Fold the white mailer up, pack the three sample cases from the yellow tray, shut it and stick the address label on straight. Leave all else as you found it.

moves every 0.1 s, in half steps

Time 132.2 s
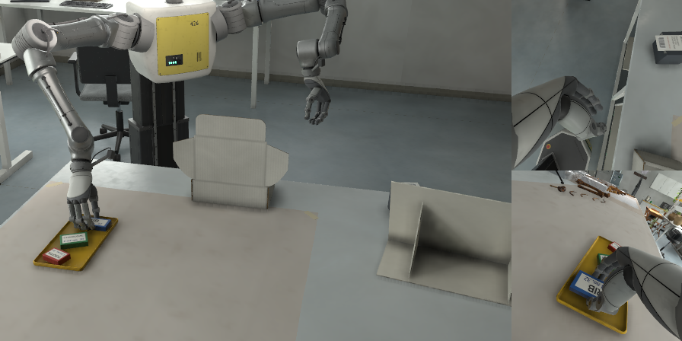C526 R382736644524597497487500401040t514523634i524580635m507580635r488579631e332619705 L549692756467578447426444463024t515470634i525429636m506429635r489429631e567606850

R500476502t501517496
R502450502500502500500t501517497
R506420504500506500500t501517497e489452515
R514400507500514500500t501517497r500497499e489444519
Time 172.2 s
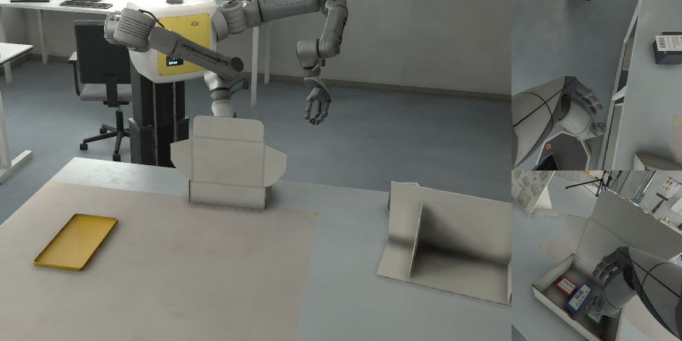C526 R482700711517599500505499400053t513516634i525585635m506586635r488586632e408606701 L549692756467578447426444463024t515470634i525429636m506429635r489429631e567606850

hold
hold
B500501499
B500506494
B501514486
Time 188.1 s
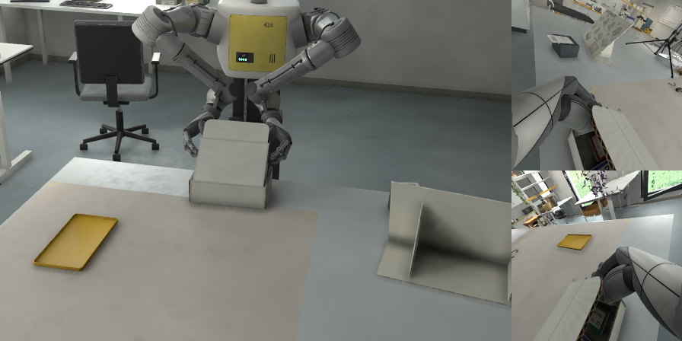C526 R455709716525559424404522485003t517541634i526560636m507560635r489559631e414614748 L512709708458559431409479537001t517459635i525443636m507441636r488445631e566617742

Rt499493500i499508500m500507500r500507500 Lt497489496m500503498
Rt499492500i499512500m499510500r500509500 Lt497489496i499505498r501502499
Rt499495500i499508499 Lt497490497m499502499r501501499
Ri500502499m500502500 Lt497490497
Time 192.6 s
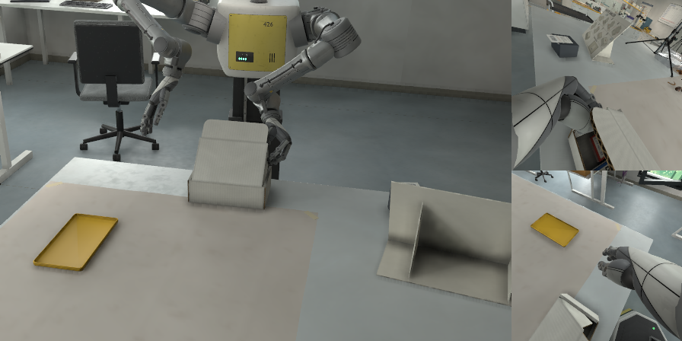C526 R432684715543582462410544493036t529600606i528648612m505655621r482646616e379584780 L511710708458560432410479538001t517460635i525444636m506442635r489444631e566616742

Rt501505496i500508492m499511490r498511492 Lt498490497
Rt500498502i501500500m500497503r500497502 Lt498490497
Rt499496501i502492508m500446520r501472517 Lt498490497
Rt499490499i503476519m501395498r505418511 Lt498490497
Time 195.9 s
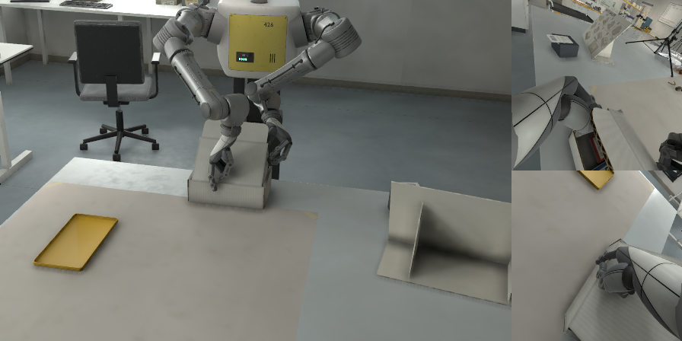C526 R484717683549587494414549510000t527586601i531619631m505543569r489541563e431623744 L512710708458560432410479538003t516462635i525445636m506442635r489443631e566616742

Lt500500499i500497500m500498500r500498500
Lt500502499i500496499m500496500r500496500
Lt499506499i501488499m500493500r500491500
Lt499507499i501484498m500493500r500491500
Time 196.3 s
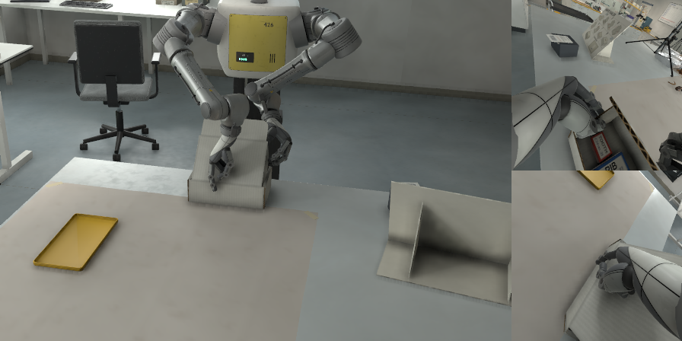C526 R484717683549587494414549510000t527586601i531619631m505543569r489541563e431623744 L512710708458560432410479538012t516466634i525438635m506436635r489437631e566617742

R500498504 Lt499504500i500487499r500493500
Lt500500501i500496500
Lt500498500i500502501
Li500503501
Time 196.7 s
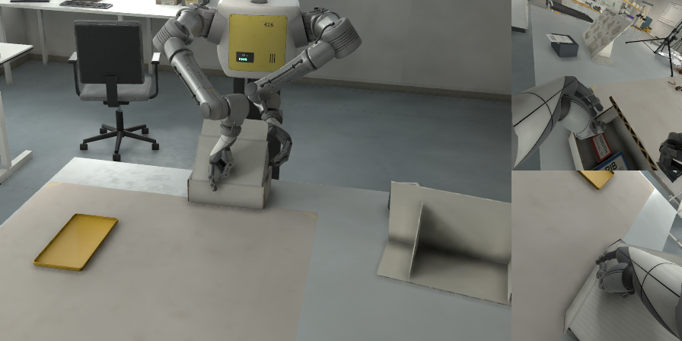C526 R484717683549587494414549510000t527586601i531619631m505543569r489541563e431623744 L512710708458560432410479538019t516467634i525431635m506433635r489432631e566617742

hold
Rr501500501
Li500501500
hold
L502496506
L502486522500500502500
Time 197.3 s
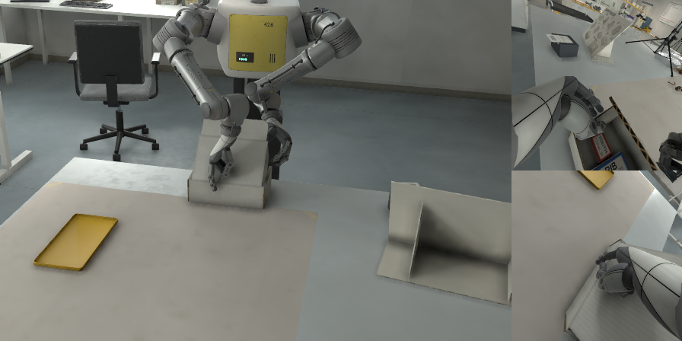C526 R484717683549587494414549510000t527586601i531619631m505543569r490540564e431623744 L512710708458560432410479538018t516466634i525432636m506433635r489432631e566616742

L505476540500498504500
Rr499501500 L514472547
L525472544
L548478532500502498500
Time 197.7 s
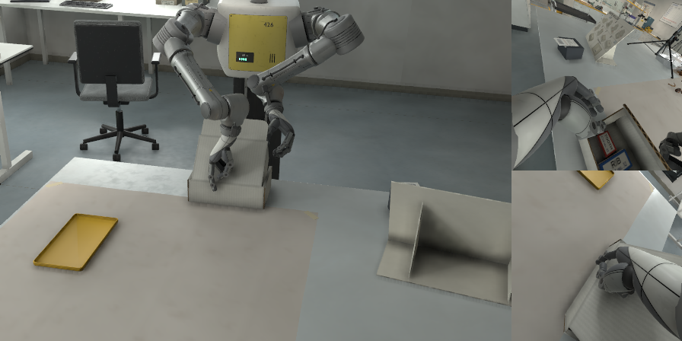C526 R484717683549587494414549510000t527586601i531619631m505543569r489541563e431623744 L515704717457559432410477537018t516466634i525433636m506433635r489432631e568613743

L570484523500506496500
L584486530502512504500e586466525
L581484542503514512500
Rr500499500 L552488534503510510500
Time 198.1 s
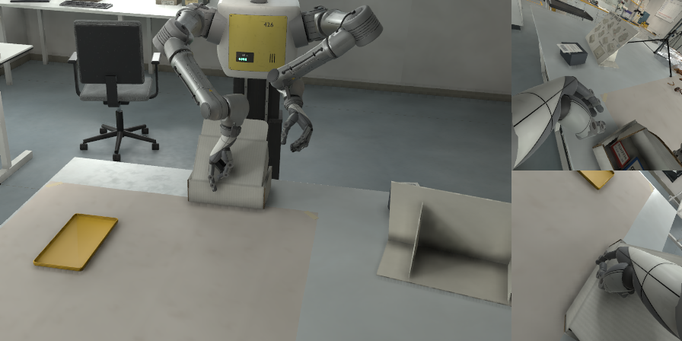C526 R484717683549587494414549511000t527586601i531619631m505543569r489541564e431623744 L530701723450558436414474543018t516466634i525433636m506433635r489432631e585607748

L517494515
hold
hold
hold
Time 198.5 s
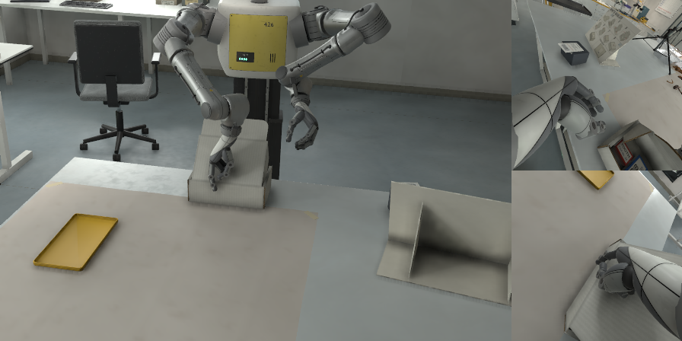C526 R484717683549587494414549510000t527586601i531619631m505543569r489540563e431623744 L532701725448558437415472545018t516466634i525433636m506433635r489432631e589606749

hold
L502498504t500498500i500495501m500499501
Lt503485499i502472501m501486505r499494501
Lt508457489i503442491m501452504r499479503
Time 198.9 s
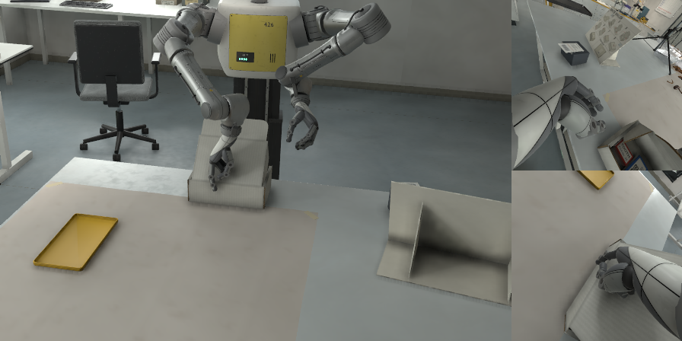C526 R484717683549587494414549510000t527586601i531619631m505543569r489540563e431623744 L533701725448558437415472545020t516463634i526425637m506429637r489431632e589606749

Lt512439474i503429477m499422489r496446497
Lt512446470i501444472m498426477r493424478
Lt508465473i501469477m498454476r494441476
Lt503486488m499481485
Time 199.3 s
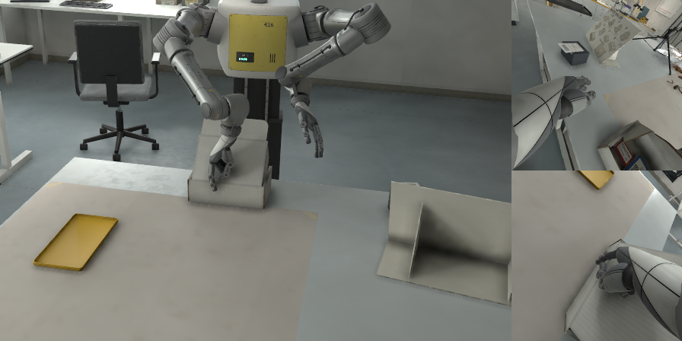C526 R484717683549587494414549510000t527586601i531619631m505543569r489540563e431623744 L532701725448558437415472545036t529400606i528351611m505345621r483356617e589606749

Rr500501500 Lt501495495i500494494m500491491r499491492
Li500497497m500493493r499493493
R498502504r501501500 L494496502504494506500
R498510506 L484490503507484517500i500499498
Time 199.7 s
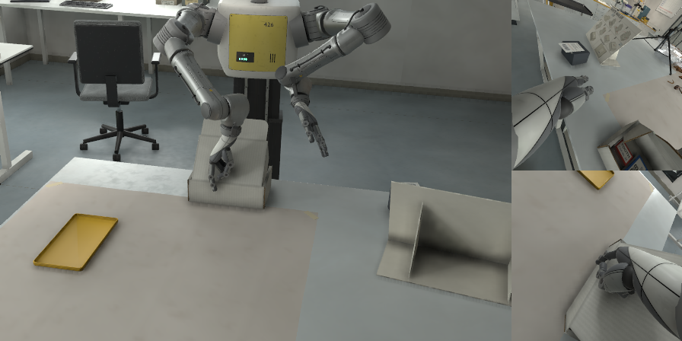C526 R484717683549587494414549510000t527586601i531619631m505543569r489541563e431623744 L532700725448558437415471543039t530396601i529346606m505334611r481344606e589606750

R497518508 L478484502510478525500i500498498
R495522508r500500501 L474484502512476527500
R495522508498502498500 L474484500512476527500
R495522508r499500502 L474484500510476527500i500498498
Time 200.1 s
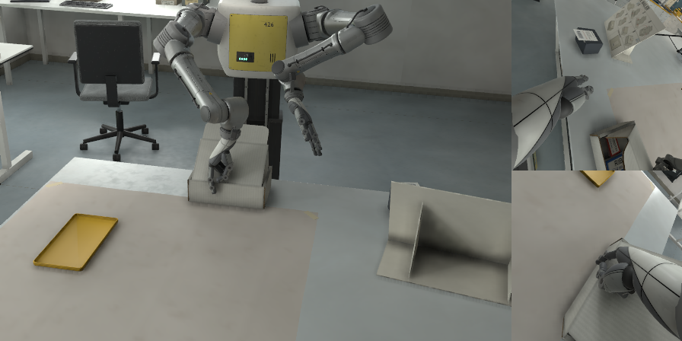C526 R484720684549587494414549511000t527586601i531619631m505543569r490540562e431625744 L527697725450553432416452525040t530396601i529344604m505334610r481343606e591607750

R495524508498502498500 L474484502510476527500e506500500
R495526508r499501503 L474484502510478527500
R498522506 L474484500510478527500
R500520506m501502501 L474484500512476527500
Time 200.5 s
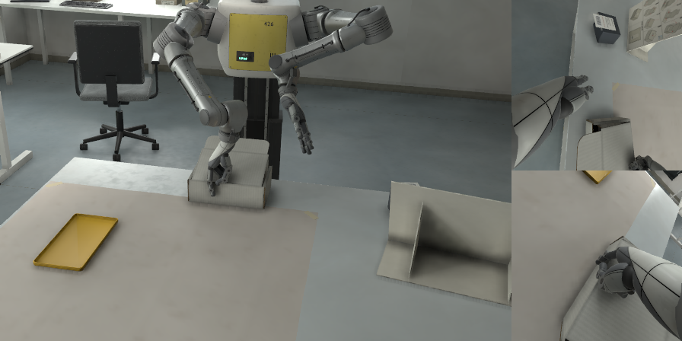C526 R483722684548587493414549512000t527586602i531619631m505542568r489541564e431626744 L522694725452549427425435506040t530395601i529344604m505334610r481343606e592607750

Rr500501502 L474484498512476527500
R500516504t500499501 L474484498510476527500
Rr500500501 L474484500510476527500
R500514504498502496500 L474484500510478527500
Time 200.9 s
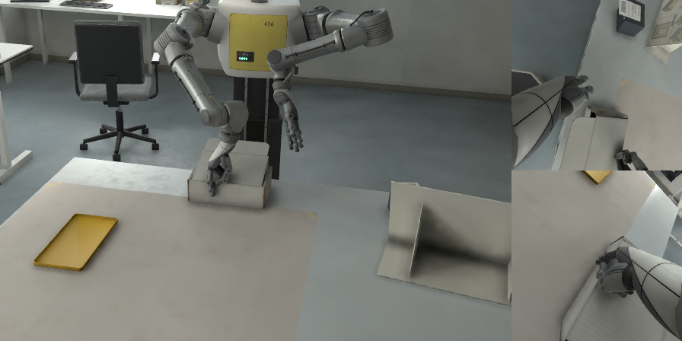C526 R483723684548588494413548512000t527586601i531619631m506542567r489541565e432626743 L517691724457546422440421487040t530395601i529344604m505334610r481343606e593610750

Rm500502503 L474484500512478527500
Rm500503503r500500499 L474484500512476527500e508506501
Rt500498502 L474482500510476527500
L472482500510478527500
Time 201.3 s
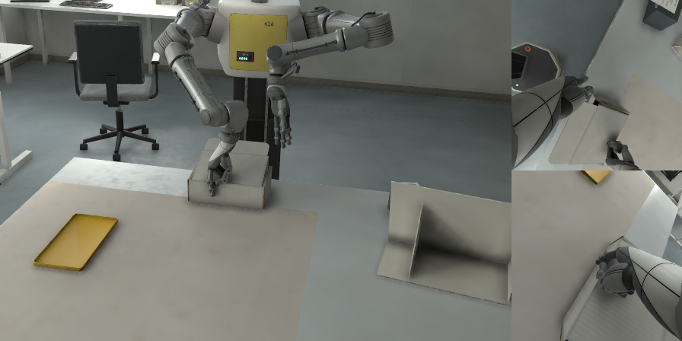C526 R483723684548588493413548512000t527586601i531619631m506543567r489541564e432626743 L512687724462544419460413471040t530395601i529344604m505334610r481343606e594611750

Rm501503504 L472484500510478527500
L474484500510476527500
L474484500512476527500
Rm500504505 L472484500512476527500
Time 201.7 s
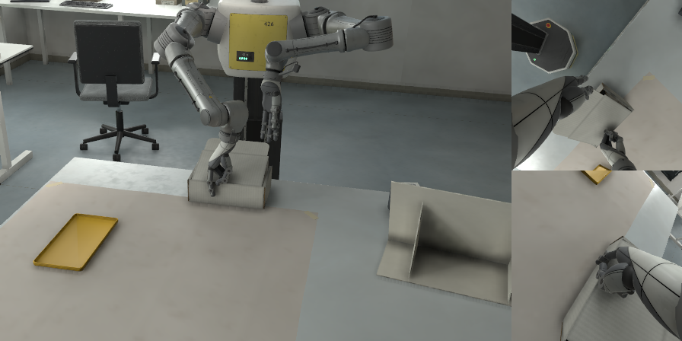C526 R483723684548588493413548512000t527585602i531619631m506543567r489541564e432626743 L507684724468544416484410459040t530395601i529344604m505334610r481343606e594614750

L468486498510476527500
R500516506 L462488497510478527500
Rt499498502m500504506 L452496494510480523500e479520488
L441508489507484519500e461520483
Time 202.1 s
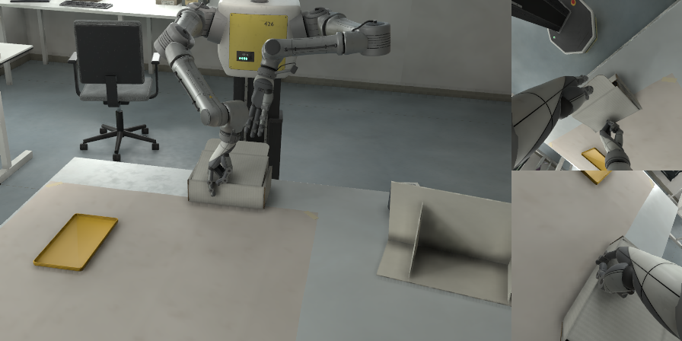C526 R483723684548588493413548512000t527585602i531619631m506543568r489541564e432626743 L499682723474546415509413451040t530395601i529344604m505334610r481343606e592618748

L435516485503490512500
Rt499498503 L437524485502496506500
Rm500504506 L449530490
L464538493
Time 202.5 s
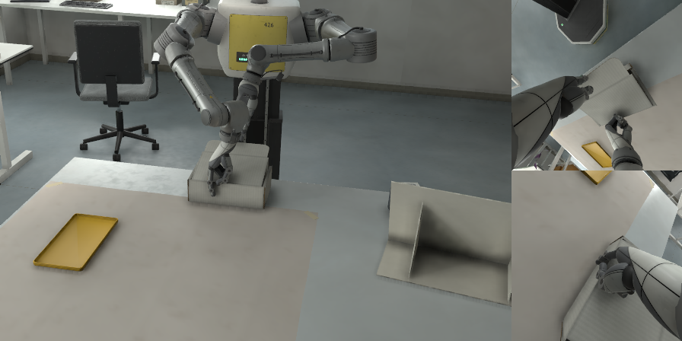C526 R483723684548588493413548512000t527585601i531619631m506543568r489541564e432627743 L487687720476546414516415450040t530395601i529344604m505334610r481343606e581624744

L480542496m500499498
Rm500503506 L492546499500500500500
Rt499497504 L500546500m500500499
L500544500m499501501
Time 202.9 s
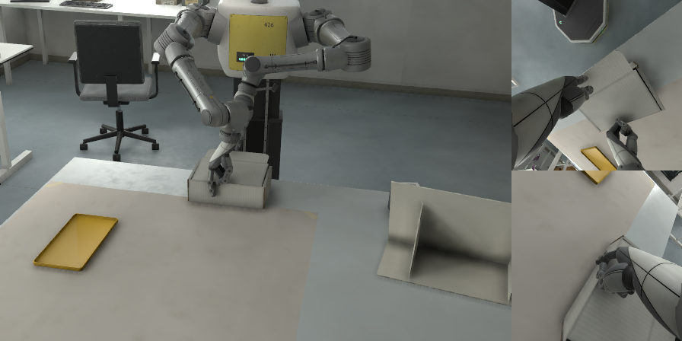C526 R483723684548588493413548512000t527586601i531619631m506544570r489541564e432627743 L485697719476546414516415450041t530395601i529344604m505333608r481343605e578630744

L498544502e496526500
R496514506500500496500 L498544502e498524500
L498546500m500501501
Rt499496505m501502505 L498548500
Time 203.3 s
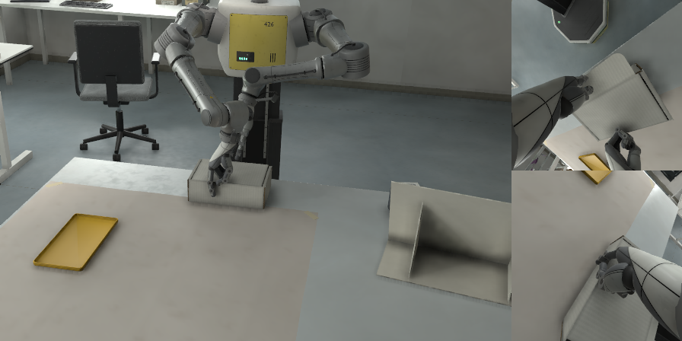C526 R483723684548588493413548512000t527586601i531619631m506544570r489541564e432627743 L485706719475546415516415449039t530395601i529344604m503336611r481343605e577635744

Rm501502504 L498548500
Rm500501504 L500548500m502498499
R498512506t499497505 L500538500m502498498
Li501500500m502500500
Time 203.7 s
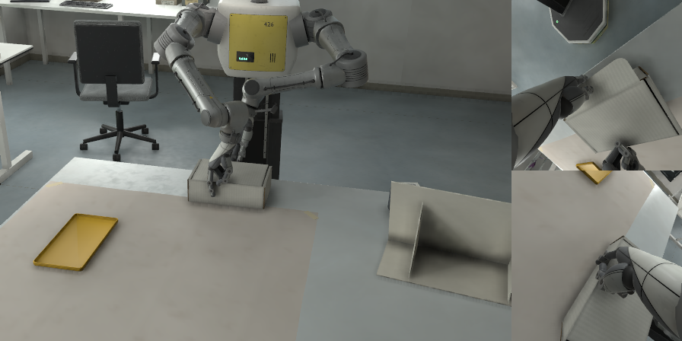C526 R483723684548588493413548512000t527585602i531619631m506544570r489541564e432627743 L485715719475546415516416449041t530395601i528344603m505334610r481343605e577642744

L498504498r500501500
Lm499500500r501501501
Lm499500500
Rm500502503 L500494498r501502502
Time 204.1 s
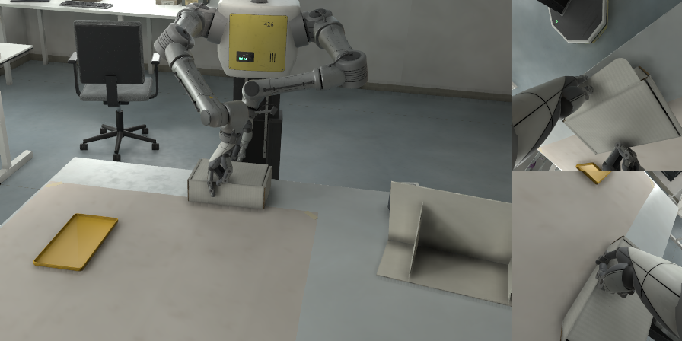C526 R483723684548588493413548512000t527585602i531619631m506544570r489541564e432627743 L484715719475546415516415449040t530395601i529344603m505334610r481342603e577642744

R498508504 L500482498i500501500
R498504504 L500468500i500501500e498478498
R500500506t499498504 L500456500e502466496
R500496506 L498450498i500502501
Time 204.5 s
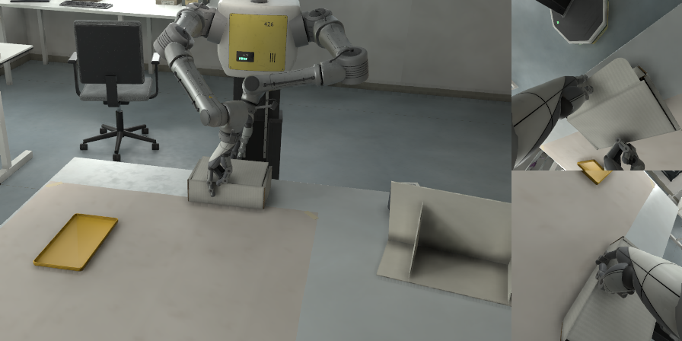C526 R483723684548587493413549512000t527585603i531619631m506544570r489541564e431626744 L485710720475547415516416449041t530395601i529343603m505334610r481342603e577638744

R500494506 L498450498i500502500
R500494506t500498502m500501502 L498452494r500503504
R502494506t500499501 L499458490i500501499
L499468484i500501499
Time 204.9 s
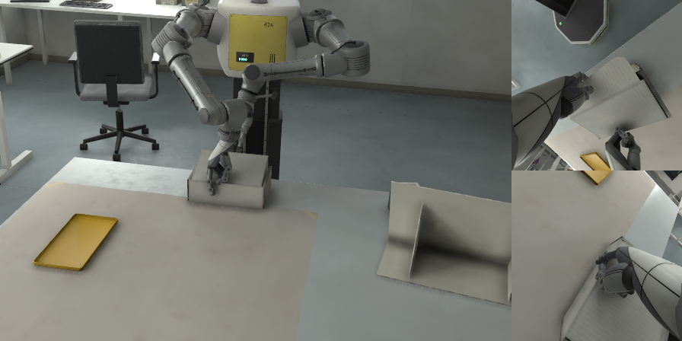C526 R483721684549587493414549512000t527584605i531619631m506545571r489541564e430625744 L484701719475547415516416449041t530395601i529344601m504333609r481340601e578632744

Rt500499500 L498484478i500502501r500505507
Rt500500499m500499499 L496496472i501502501m501502502r501506508
L496498470i501502502m501502503r501508510
Rt500500499m501499499 L496498470i500502503m501503503r501509510
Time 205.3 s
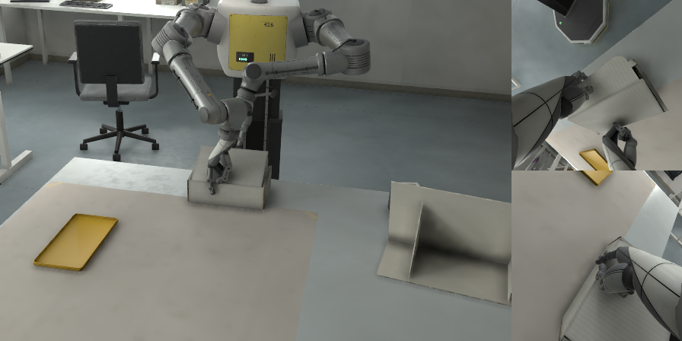C526 R483721684549587493414549511000t527584604i532619631m505544571r489541564e430625744 L484699715475547416516416448040t530395601i529344601m505333608r481340601e578632744

Rt500501499m501499498 L496498470i500502503m501503503
Rt500501499 L496498468i500502504m500503503
Rt500501499 L496498468m500502503r501506506
L498498468i499502504m499503504
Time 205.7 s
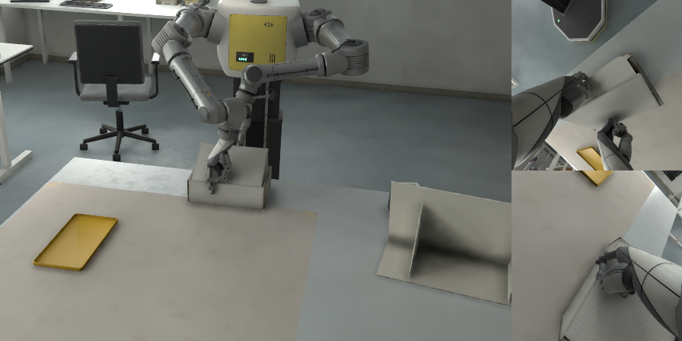C526 R482720684549587494414549512000t527585603i531619631m506544570r489540562e430625744 L483699709476547415516416449036t531392596i530345602m506334609r481347609e577632743

R504506506r501501501 L498496470i499502504m499502503e492500499
L498496476i499501502e494496498
Re504504500 L499498486t498508511i499500500r500499499
Rr500501502 Lt497510513i500499499m500499499r499498498
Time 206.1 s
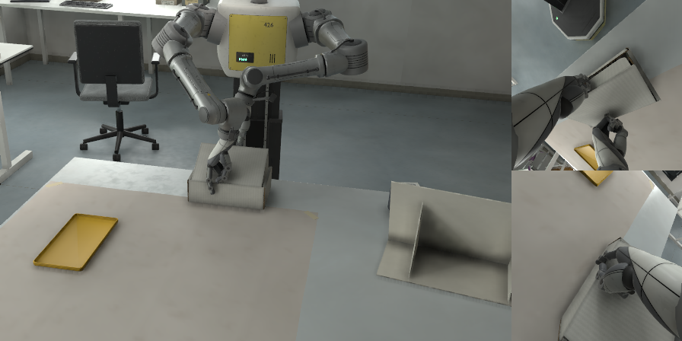C526 R482720684549587494414549512000t527585603i531619631m506544570r489540562e431625744 L483699705476547415516416449031t532388592i529346606m504336613r482348610e576632743

Lt497512514m500499499r499497497
Rm500500499r500501503 Lt496513515m500499498r499497496
R504508506 Lt496514516r500497497
R504512506 L498500500t496514515
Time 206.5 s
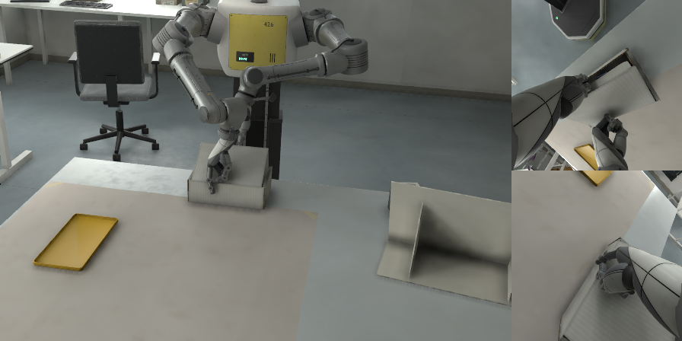C526 R482720684549587494414549512000t527585603i531619631m506544570r489540562e431624744 L483699705476547415516416449034t532391595i529345605m504336612r481344606e576631743

R504518506 L500502504m501498498
R504522506 L500506506t497512513
R504524506r500502503 L499508508t497512514
R504526506r500502504 L499512510t497513515
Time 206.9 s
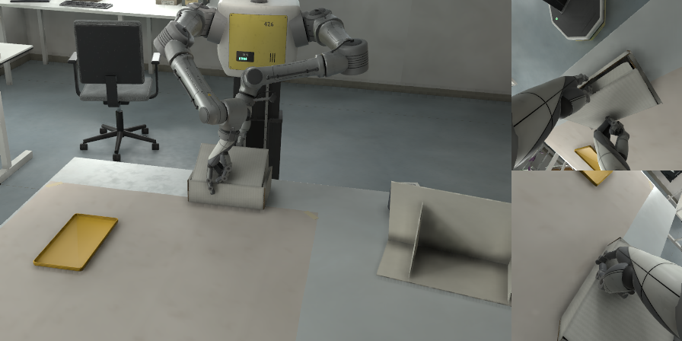C526 R482721684548588495413548512000t527585603i532619631m506544569r490540562e432625744 L483701708476546415516415449039t531394599i529345605m505334609r481343605e576632743

R504526504 L499512508t496513515m500501501
L498508502t497510511
Lt498508508
Ri499500501r499502504 Lt498508509
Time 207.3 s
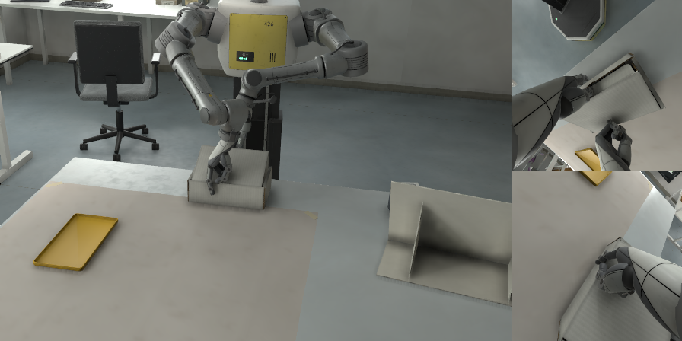C526 R482721684547588494413547512000t527585602i532619631m506544569r490541563e432625743 L483703710476546415516415450041t530397603i529345605m505335610r481343605e576633743

Lt498508508
R502518504 L498496498
R502498500i498498500 L501490514
R500476498m500499500 L504476526
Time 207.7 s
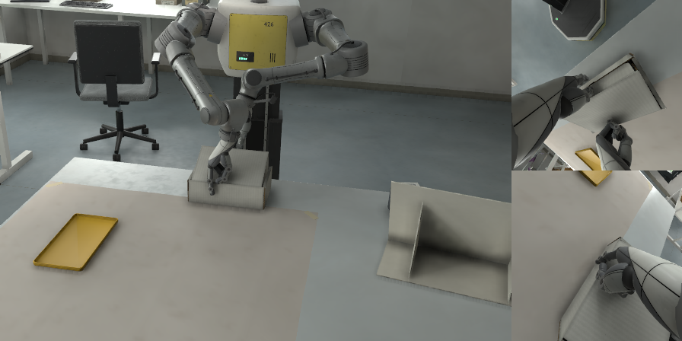C526 R483721684547588495413548512000t527585602i532619631m506544569r489541565e432625743 L483702710476546415516415450042t530398604i529345605m505335610r481343605e576633743

R490450497m500499500 L506446529t498508508
R478428502r500499498 L508420525t500501501
R457418513i501501500r500498497 L515410507t501495495
R436414519 L523416484t502493493
